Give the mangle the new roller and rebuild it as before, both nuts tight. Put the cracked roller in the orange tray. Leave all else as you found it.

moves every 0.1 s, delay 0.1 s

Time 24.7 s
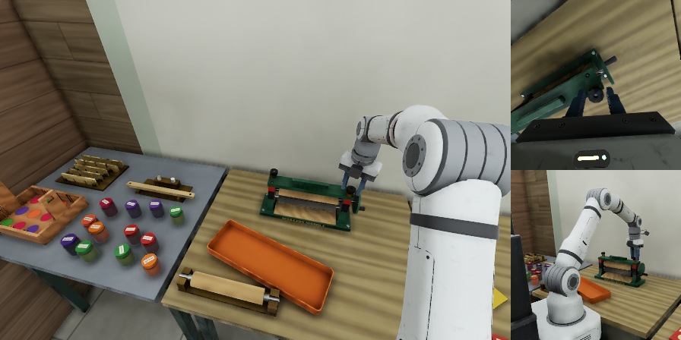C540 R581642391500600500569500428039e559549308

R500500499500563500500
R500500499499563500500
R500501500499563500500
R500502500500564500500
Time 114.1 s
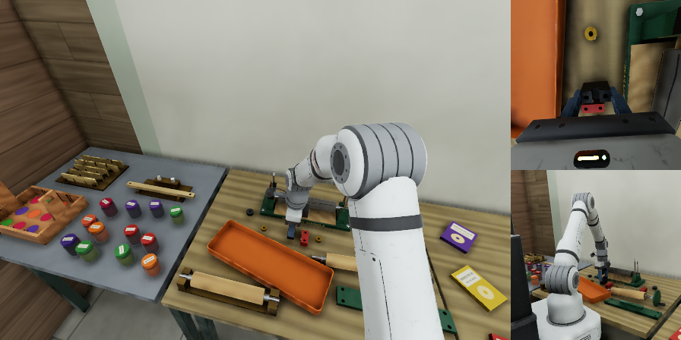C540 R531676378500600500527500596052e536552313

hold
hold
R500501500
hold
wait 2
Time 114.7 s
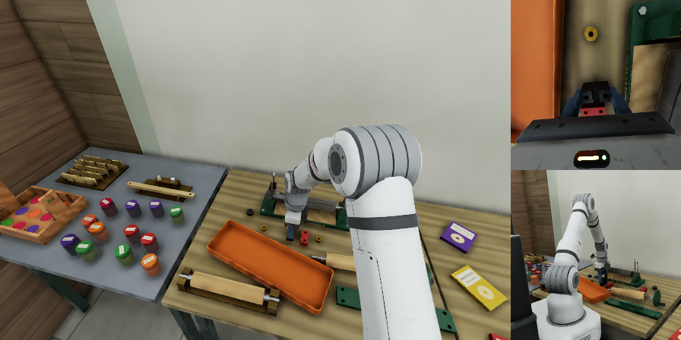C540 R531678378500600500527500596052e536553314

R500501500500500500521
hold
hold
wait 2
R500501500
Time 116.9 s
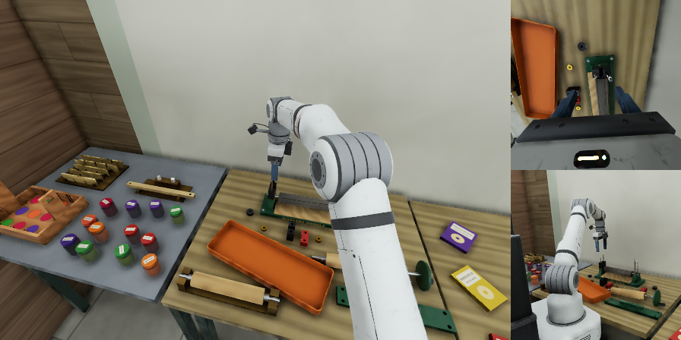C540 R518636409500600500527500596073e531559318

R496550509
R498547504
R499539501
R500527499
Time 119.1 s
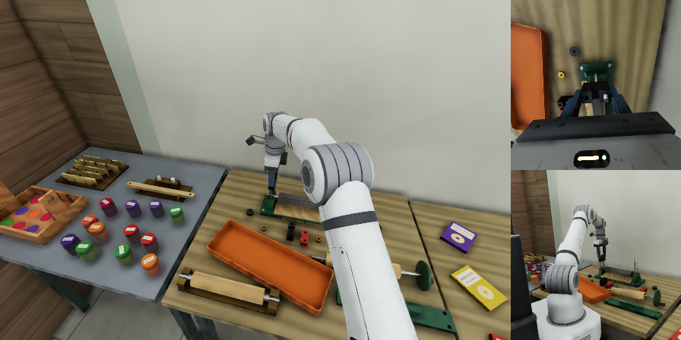C540 R516646413500600500527500596052e530567324

R500463500
R500466498
R501478490
R502494480
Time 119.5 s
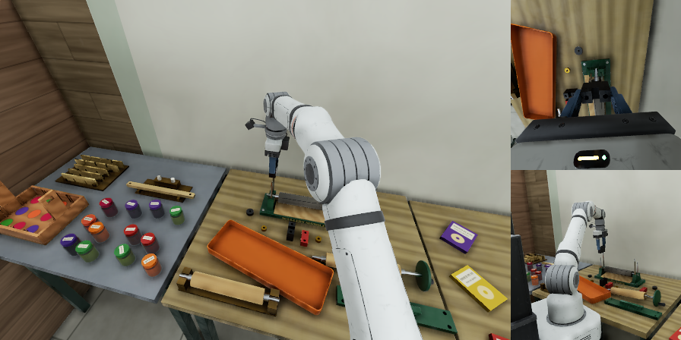C540 R516631412500600500527500596052e530563322

R504514468
R505528460
R505538457
R505543459
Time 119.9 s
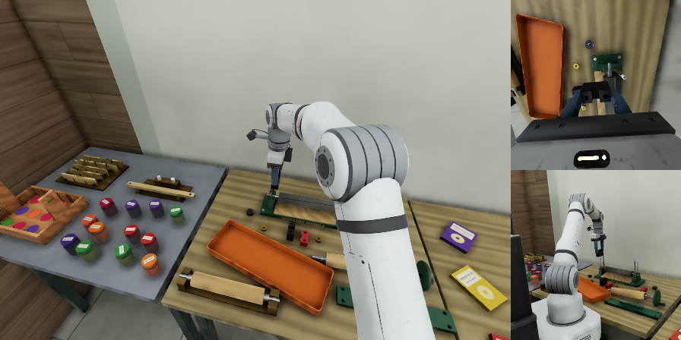C540 R517638399500600500527500596052e531553313

R504548464
R504551470
R503554477
R502555484
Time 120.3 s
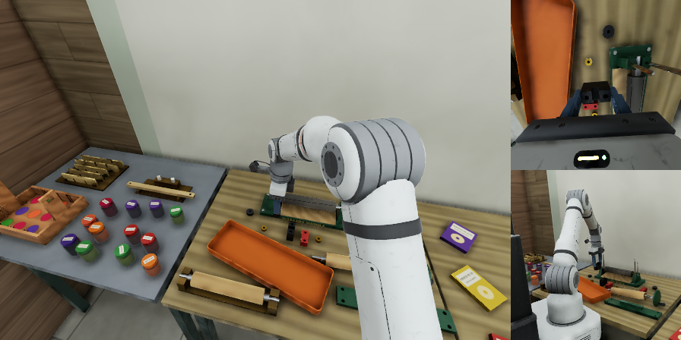C540 R519657385500600500527500596052e531548308

R501550491
R501541495
R500527498
R500515500
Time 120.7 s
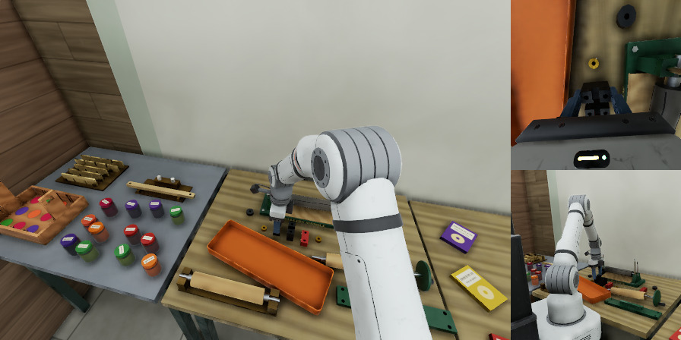C540 R519676381500600500527500596052e530554314

hold
hold
R500502500500500500513
hold
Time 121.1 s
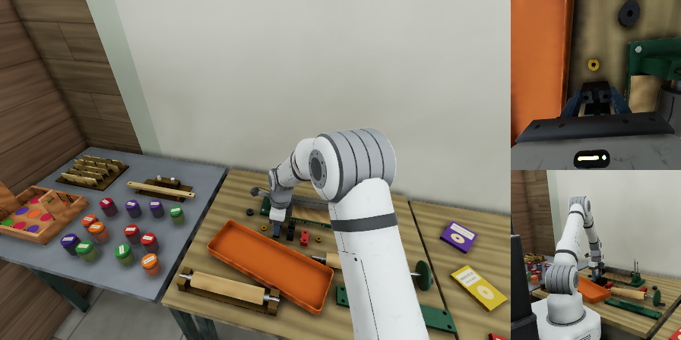C540 R519678382500600500527500596052e530556316

hold
hold
R500498500
R500490500
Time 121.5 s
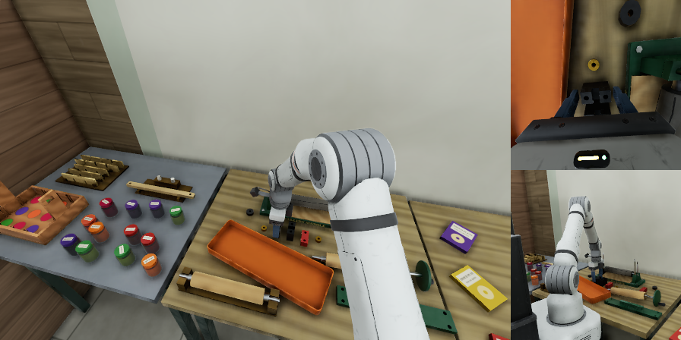C540 R519678381500600500527500596065e530556316

R501480501
R504471503
R510467508
R521470517
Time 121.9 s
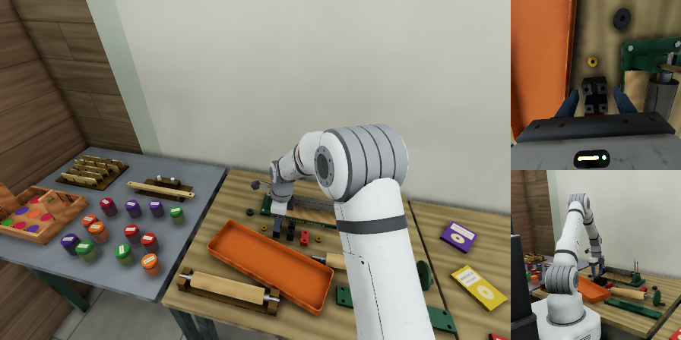C540 R520669382500600500527500596065e531553313

R531476525
R538484530
R540490532
R540496532
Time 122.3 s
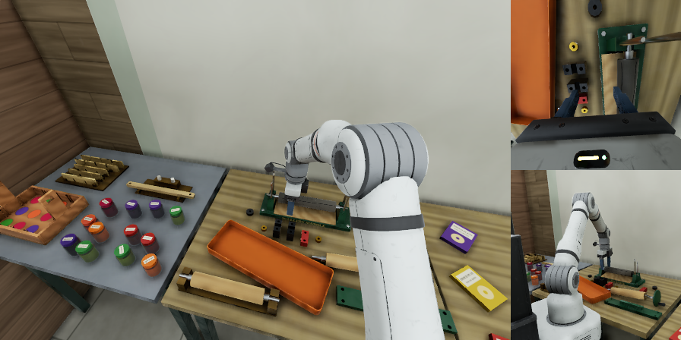C540 R533659392500600500527500596065e537552313

R538502531
R529511524
R519519515
R509526506
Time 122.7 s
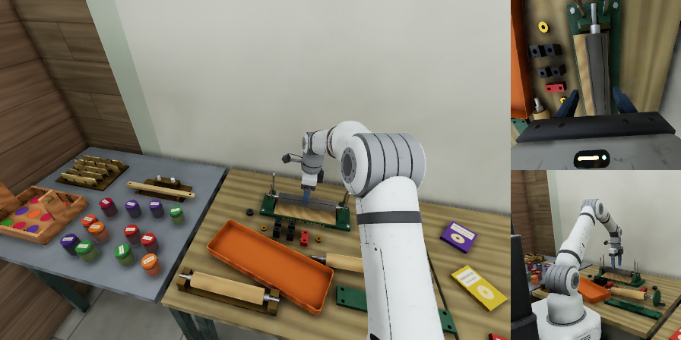C540 R547661403500600499527501596065e544560320

R503528502
R500523500
R499514500
R500506500
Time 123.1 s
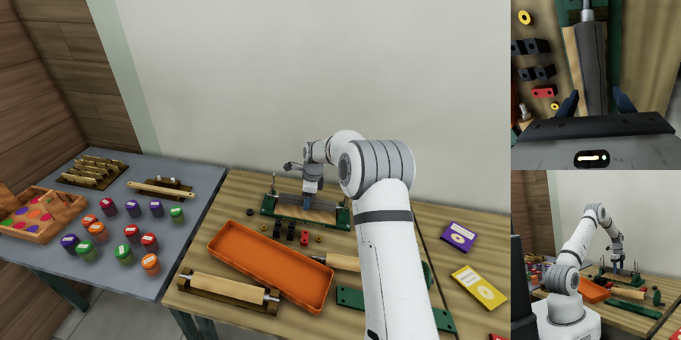C540 R549671404500600500527500596065e546565324

hold
hold
hold
R499500500500500500467
hold
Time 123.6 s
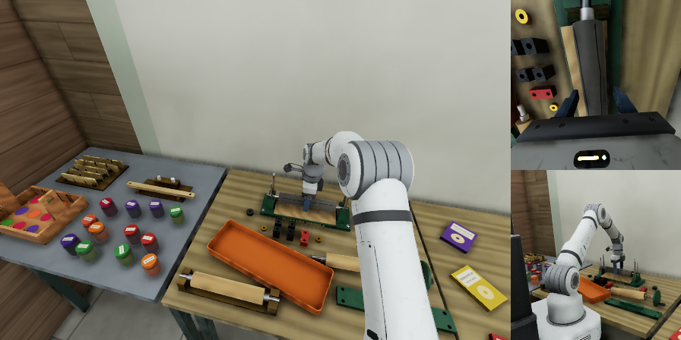C540 R549672404500600500527500596065e546566325

R500501500
hold
hold
R500501500
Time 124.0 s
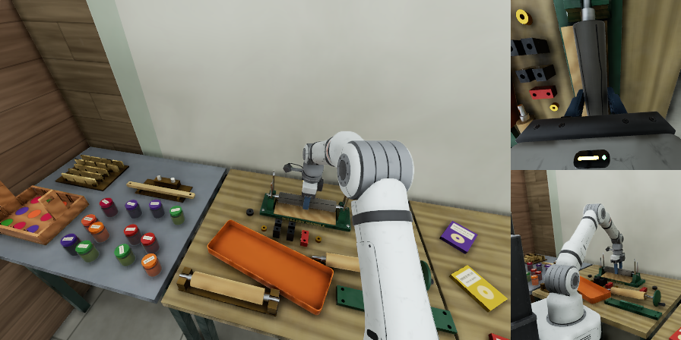C540 R549672404500600500527500596041e545566325

R500498500
R500489500
R500478500
R500467500
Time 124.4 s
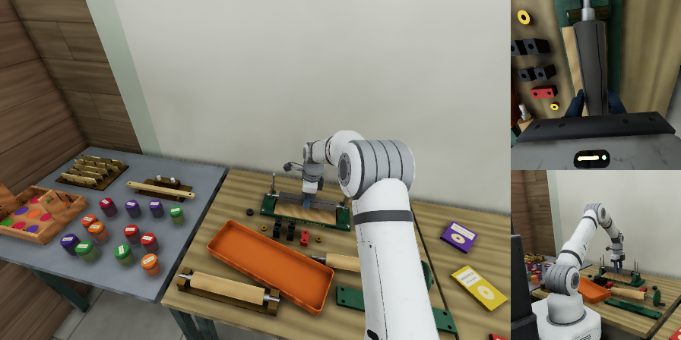C540 R549669404500600499527501596041e545565324

R500463500
R500461500
R500462499
R500462499
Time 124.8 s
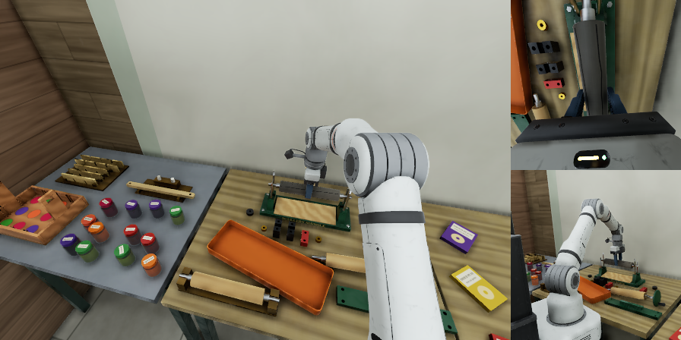C540 R549655404500600500527500596041e545560320

R500463499
R498461497500501500500
R494461492500502500500
R486469481500503500500
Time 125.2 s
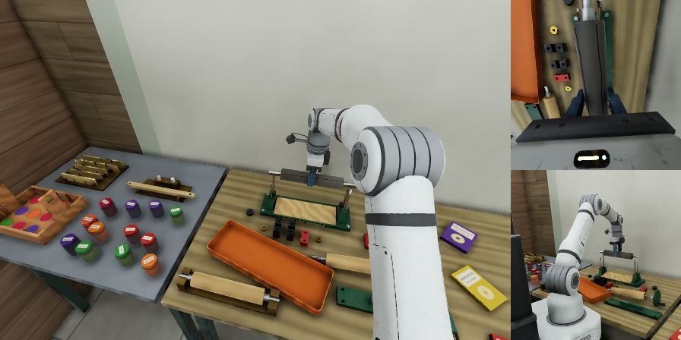C540 R548639403500600500528500596041e545554315

R478482470500504500500
R472498461500505500500
R471509458500505500500
R471517457500505500500
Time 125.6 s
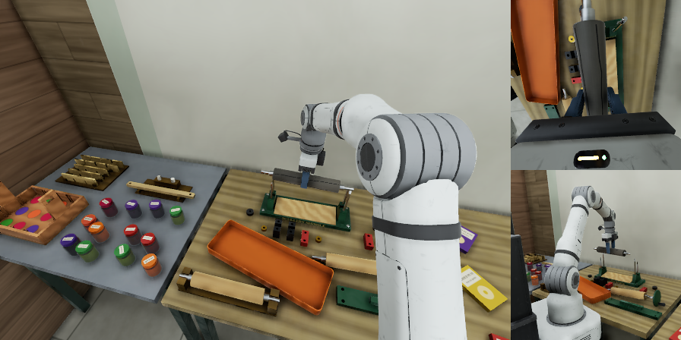C540 R539634391500600500533500594041e542545306

R471520458500506500500
R471522458500506500500
R471522459500506500500
R471521459500506500500
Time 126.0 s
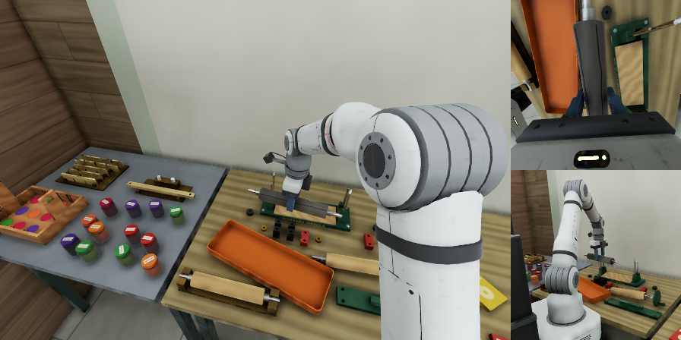C540 R526643374500600500541499591041e537538296

R471522459499506500500
R472524460499506500500
R473528462500505500500
R476532466500504500500
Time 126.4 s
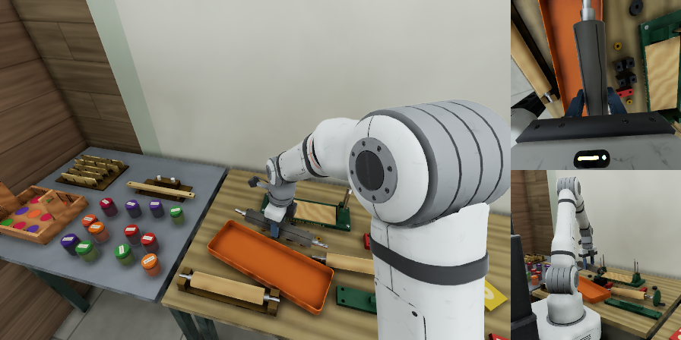C540 R514653358501600500549500587041e532535290

R481535472499504500500
R489531484
R496524493
R499512498
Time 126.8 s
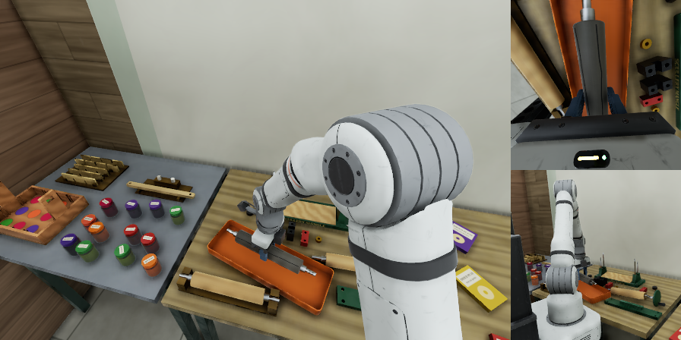C540 R507667349501600499553500585041e526537292

R500504499500501500500
hold
hold
R496504505
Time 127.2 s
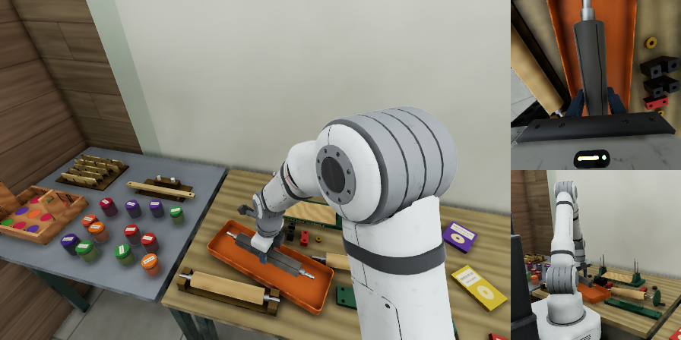C540 R507669349501600499554500584041e525539294

R492511510
R490520511
R493524509
R497521504
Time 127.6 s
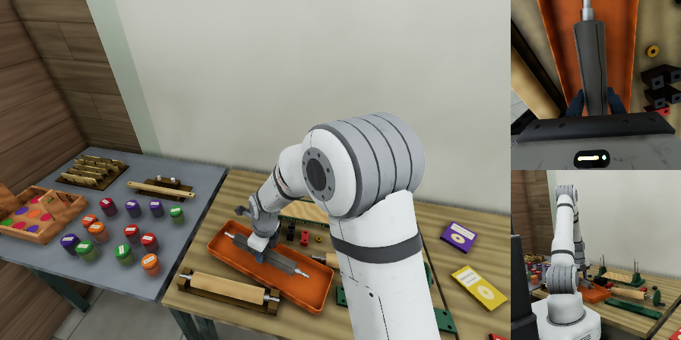C540 R504675352501600499554500584041e523542298

R499515501
R500510500
R500507499
R500503500
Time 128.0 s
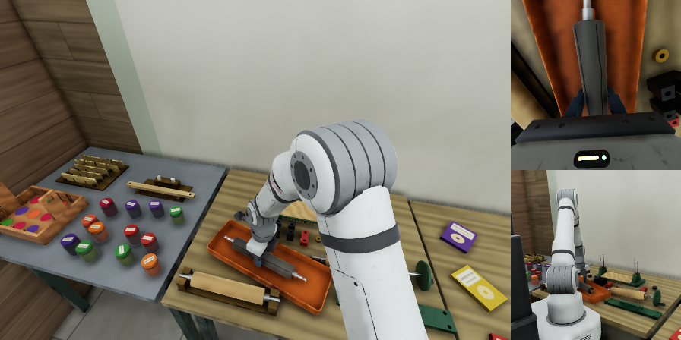C540 R504681353500600499554500584041e521547304

R500502499500500500500
hold
hold
R500499500
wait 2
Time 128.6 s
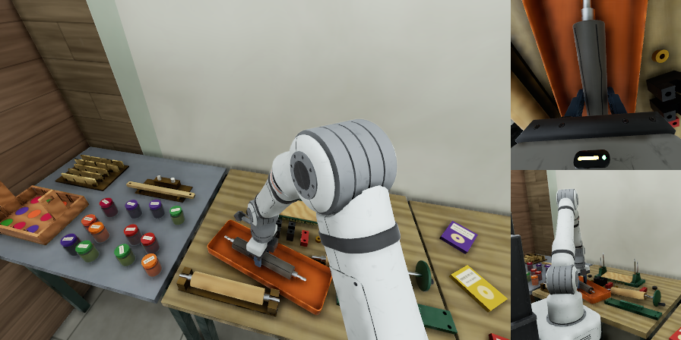C540 R504681353500600500554500584041e521547304

hold
R500501500500500500521
hold
hold
hold
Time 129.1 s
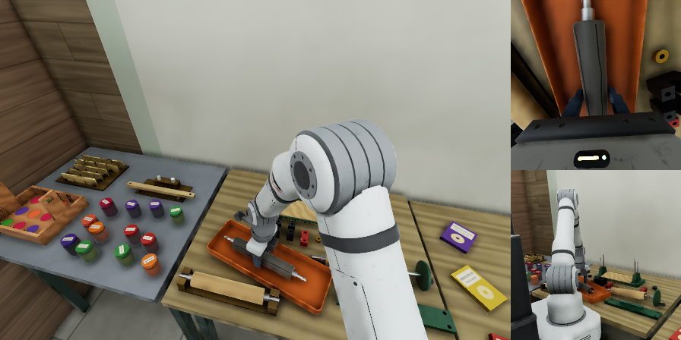C540 R503681353500600500554500584053e521547304

hold
hold
R500498500
R500489499
R500479499
